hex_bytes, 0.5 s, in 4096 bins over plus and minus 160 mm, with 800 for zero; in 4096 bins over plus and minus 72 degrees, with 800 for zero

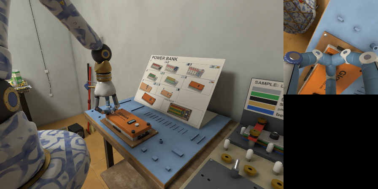R -151 277 540, 0 100 0, 76 0 66, 0, tips 0 -4 130, 5 4 131, -6 4 131. Base. Camera 1184, 0 33 94, 100 1 0

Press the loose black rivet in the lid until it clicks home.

86282F747800800800FFF8006C58FB9558C798E6BE8B7981800800800
